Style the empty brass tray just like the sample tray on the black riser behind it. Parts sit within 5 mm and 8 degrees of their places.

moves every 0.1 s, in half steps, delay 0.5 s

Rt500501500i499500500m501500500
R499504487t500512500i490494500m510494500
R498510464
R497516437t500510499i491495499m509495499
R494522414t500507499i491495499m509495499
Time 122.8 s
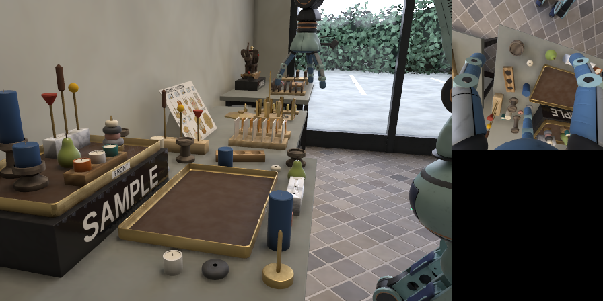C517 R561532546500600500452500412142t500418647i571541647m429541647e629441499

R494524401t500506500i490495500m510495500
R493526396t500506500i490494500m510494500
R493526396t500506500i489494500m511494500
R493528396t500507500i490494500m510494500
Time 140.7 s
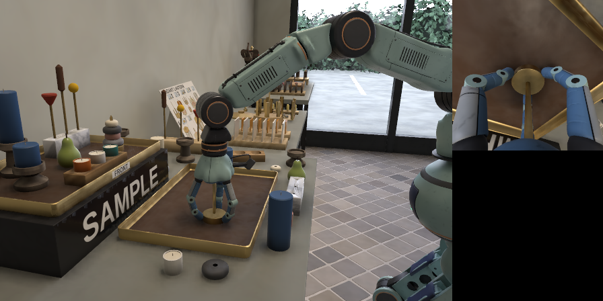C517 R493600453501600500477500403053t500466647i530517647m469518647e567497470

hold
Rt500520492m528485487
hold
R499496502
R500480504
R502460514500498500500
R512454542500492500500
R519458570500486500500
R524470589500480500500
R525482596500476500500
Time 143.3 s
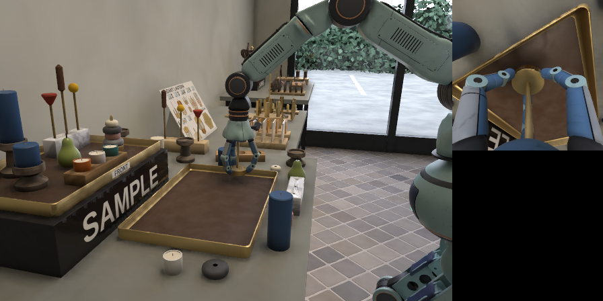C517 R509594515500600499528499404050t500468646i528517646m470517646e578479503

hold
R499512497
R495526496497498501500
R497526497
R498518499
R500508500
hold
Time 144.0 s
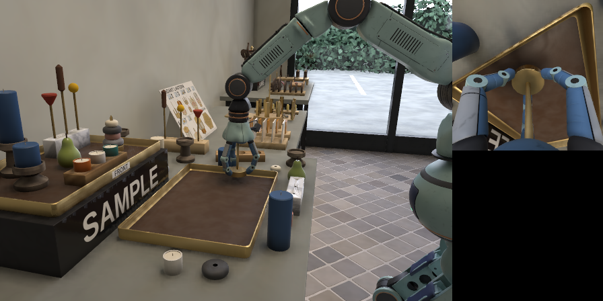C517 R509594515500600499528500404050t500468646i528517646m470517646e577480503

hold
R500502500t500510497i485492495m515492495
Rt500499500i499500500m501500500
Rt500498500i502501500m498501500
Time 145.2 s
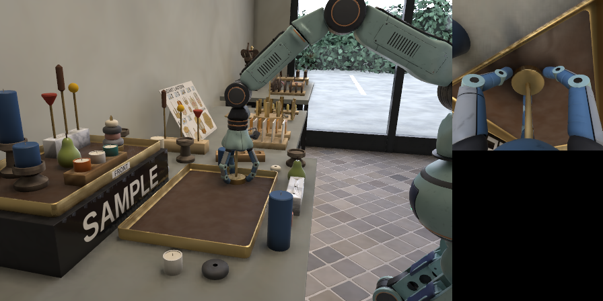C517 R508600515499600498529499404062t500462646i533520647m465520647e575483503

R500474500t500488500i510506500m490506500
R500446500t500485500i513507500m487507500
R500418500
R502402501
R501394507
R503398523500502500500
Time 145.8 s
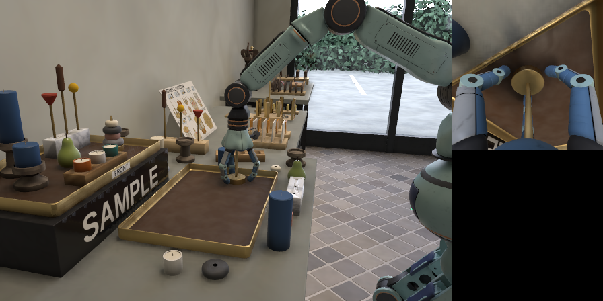C517 R508600515500600498529498404067t500458647i536521647m464521647e575483503

R507430558503506499500t500499500m499501500
R510468590504510500500
R509494607504514500500
R511504612504514500500
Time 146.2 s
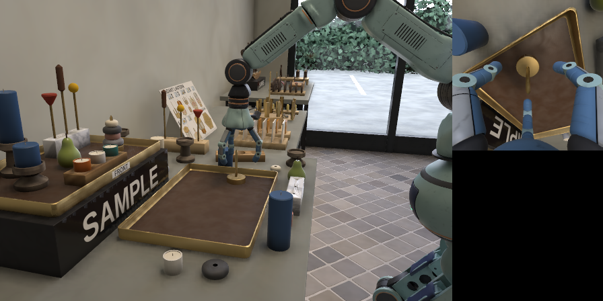C517 R508582515499600498529499404095t500444647i548528647m452528647e580475502

R512510610507514499500
R512516610509516500500
R512528606509516500500
R511542599506516501500
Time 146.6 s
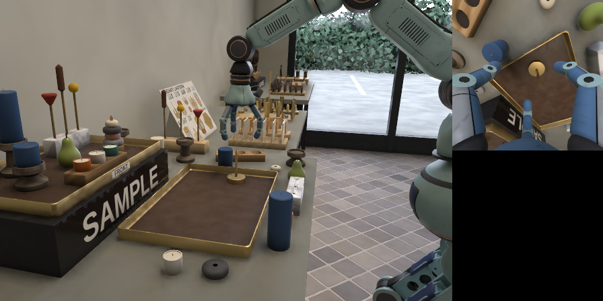C517 R510569529499600501523501403097t500443647i548528647m451528647e586469506

R507562582506514501500
R507576562506512501500
R504570535504508500500
R501552513504504500500
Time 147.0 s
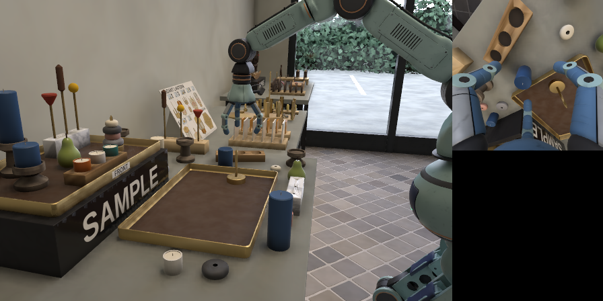C517 R512571553500600505512505401097t500443647i548528647m451528647e585474515

R500530504
hold
hold
hold
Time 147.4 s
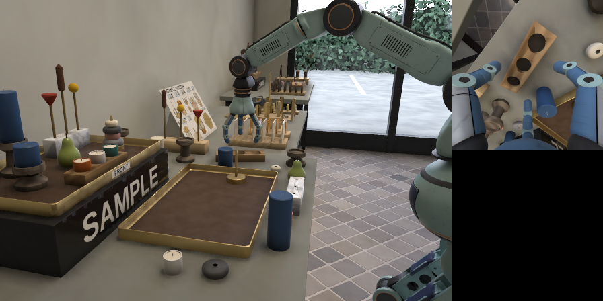C517 R514585570501600509502509400097t500443647i548528647m451528647e582485524

hold
R497516497
R495530496
R497540497
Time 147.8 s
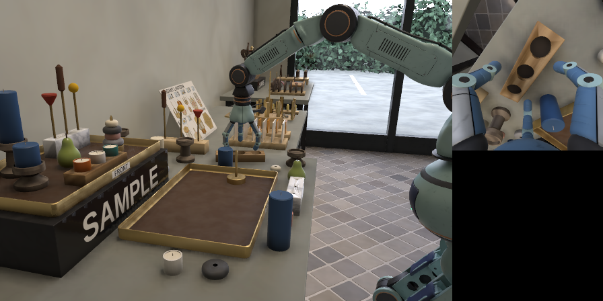C517 R514590571501599510501510401097t500443647i548528647m451528647e581489526

R498540499
R500534500
R500524500
R500512500
hold
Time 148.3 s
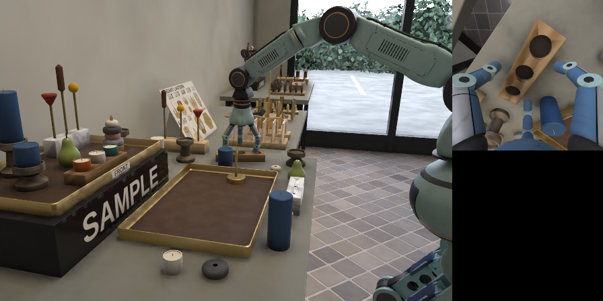C517 R514594570501599510501510401097t500443647i548528647m451528647e580490526

hold
Rt500506500i495497500m505497500
Rt500512500i490494500m510494500
Ri490494500m510494500
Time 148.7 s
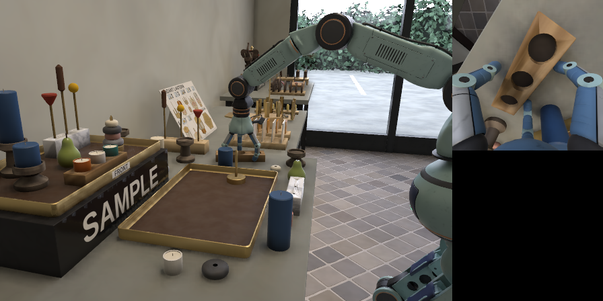C517 R513601570501599510501510401097t500443647i548528647m451528647e578494527

Rt500510500i490494500m510494500
Rt500511500i502501500m510494500
Rt500499500m510494500
Rt500504499i494496499m504496499
Rt500509497i486491497m508492497
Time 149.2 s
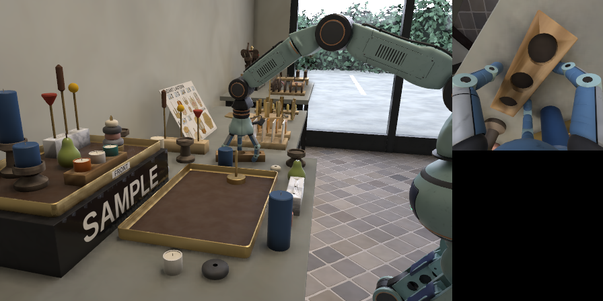C517 R513601570501599510501510401087t500449647i544525647m455526647e578495527

Rt500515497i482489496m511492496
Rt500515497i489491498m510492497
Rt500518497i493490499m509490497
Rt500516497i491490497m509490497
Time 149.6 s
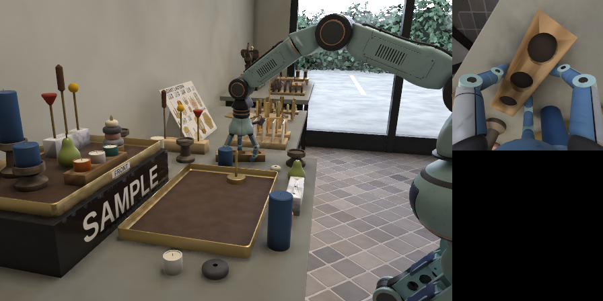C517 R513601570500599510501510401073t500455648i540524647m465523647e578495527

hold
R500496500
R499478497500502500500
R500452496500504500500
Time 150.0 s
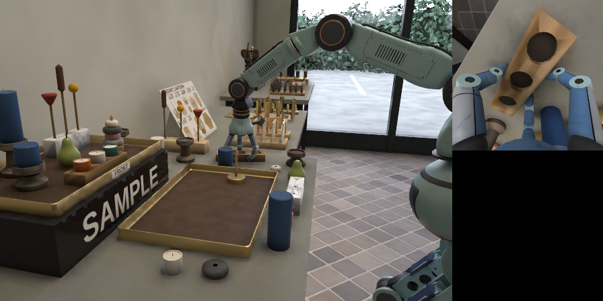C517 R513601570501599510501510401062t500455647i529521645m472521645e578495527

R499426488500512500500
R497408477500520500500
R494406458500526500500
R494414440501530498500
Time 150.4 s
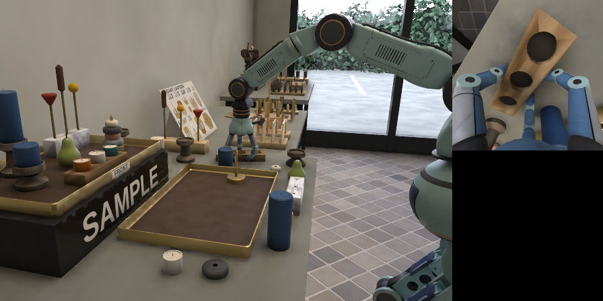C517 R513601570501599510501510401058t500455647i526521645m474521645e578495527

R493432422499532497500
R490450408498534499500
R489466401498536499500
R489478401498536499500
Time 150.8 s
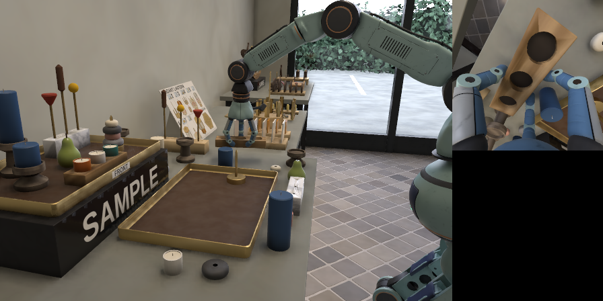C517 R513584566501599510490510401058t500455647i526521645m475521645e581486524

R490490404500536500500
R490496404500538500500
R490498408498536499500
R490498410497536501500
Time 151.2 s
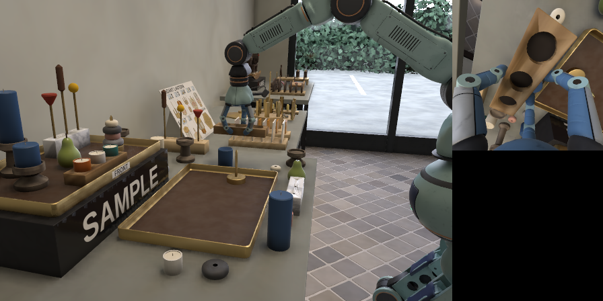C517 R511571549504599509466510407058t500455647i526521645m475521645e583476515

R490498410497536501500
R491498411500536500500
R492498409500538500500
R491498411498536499500
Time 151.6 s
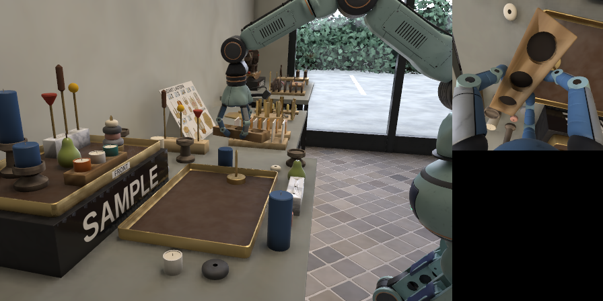C517 R509569528507599508442511420058t500455647i526521645m475521645e583472505

R491498413498536499500
R490498410498538499500
R490498408499536502500
R491500406499536502500
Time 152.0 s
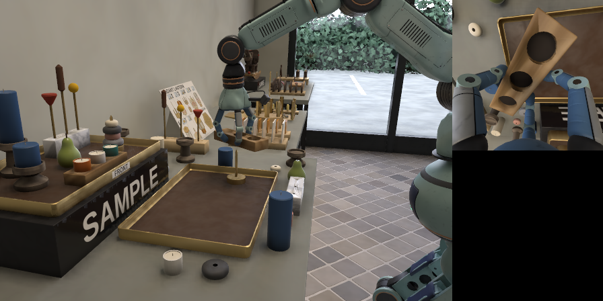C517 R507569508508600506422510438058t500455647i526521645m475521645e582472497

R490498404500536500500
R490498404498536499500
R490504399498536499500
R491512397500536500500
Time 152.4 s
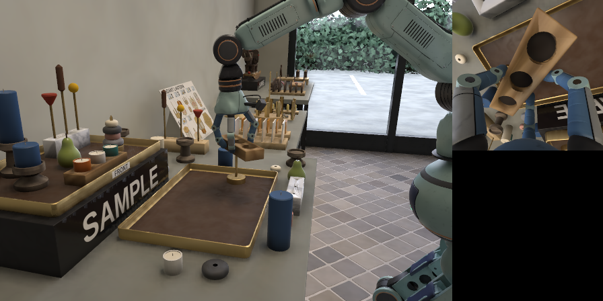C517 R505568488509600503408510462058t500455647i526521645m475521645e580473489

R489524401499534502500
R489538406499532502500
R493558422498530499500
R495570443498526499500
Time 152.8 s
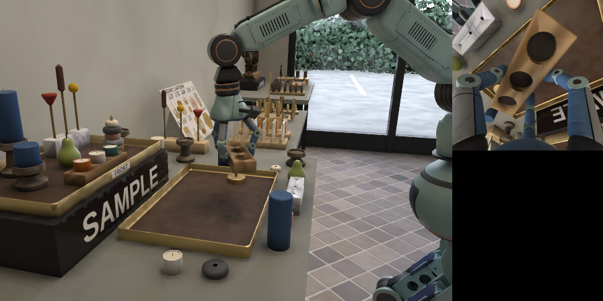C517 R503568467509600500401509488058t500455647i526521645m475521645e578475481

R497566468499518502500
R499548488499512502500
R501526498
hold
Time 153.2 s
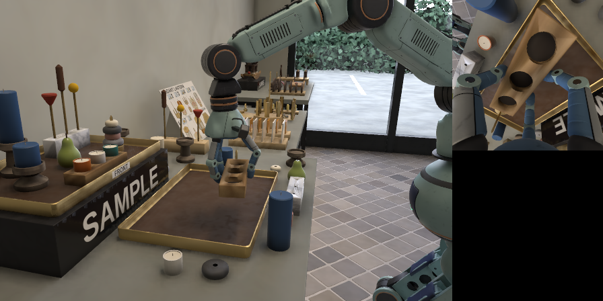C517 R501575446509600499401509513058t500455647i526521645m475521645e575482470

hold
hold
hold
hold
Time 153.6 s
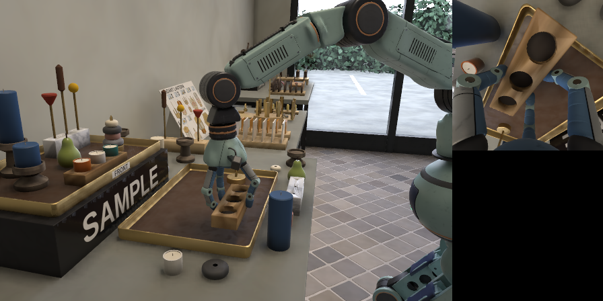C517 R501588440509600497404509526058t500455647i526521645m475521645e571490466

hold
R508500521
R515502546502500501500
R520502572
R526506588504500502500
R530514596504502502500
R527522591
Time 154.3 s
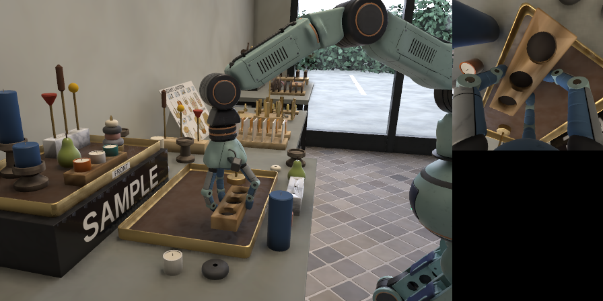C517 R501588440508600497404509526058t500455647i526521645m475521645e571490466

R519532565502500501500
R510540533
R504536511
R501526503
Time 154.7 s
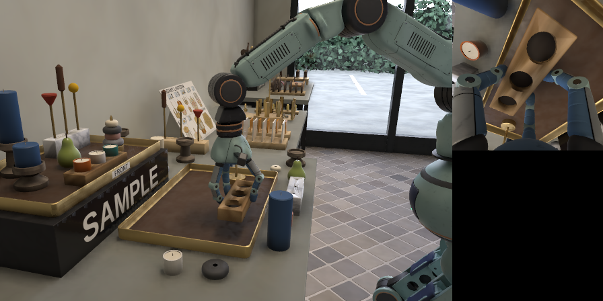C517 R505589454508600498404508526058t500455647i526521645m475521645e573483473

R500512500
hold
hold
R500502500t500512498i495493498m504494498
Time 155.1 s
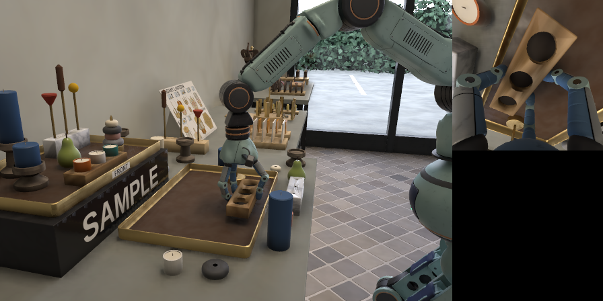C517 R509596468507600499404507526058t500455647i526521645m475521645e574482480

Rt500504500i499497500m501497500
Rt500499500i501500500m499500500
Rt500497500i503501500m497501500
Rt500495500i505502500m495502500
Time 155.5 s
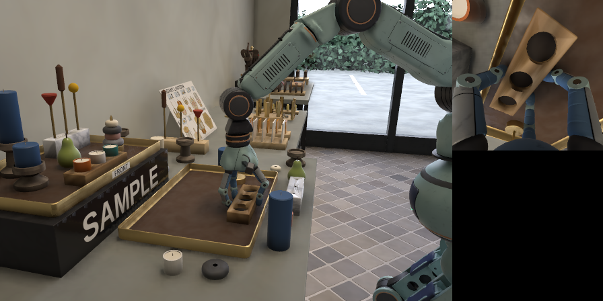C517 R509599469507600499404507526058t500455647i526521645m475521645e573483480

Rt500488500i519507501m480507501
Rt500491500i518506501m482505501
Rt500498500i513503501
Rt500503499m495500500
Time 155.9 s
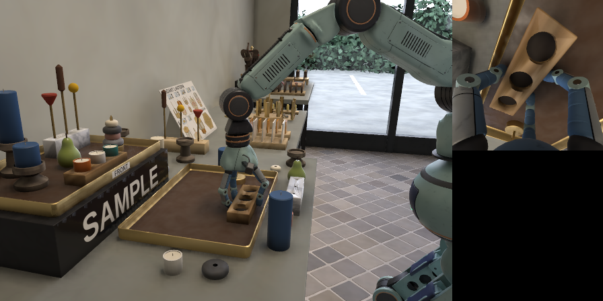C517 R509599469507600499404507526060t500453647i526522645m474522645e573484480

hold
Rt500502500
hold
hold
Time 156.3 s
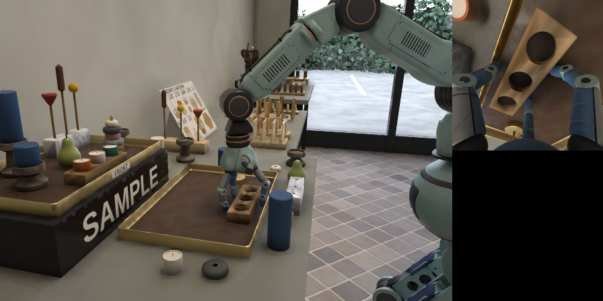C517 R509600469507600500404507526088t500444647i543527646m458527646e573484480

R500476500
R504448502
R518426514
R534424532
R555442553500500500500
R572466569
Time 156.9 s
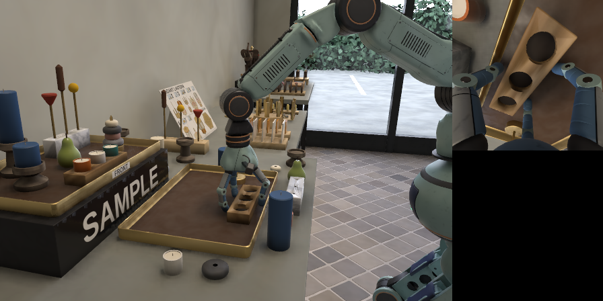C517 R509599469507600500404507526089t500448647i545527646m455527646e573484480

R580488577502498501500
R582500578
R579504579
R575504582500500500500
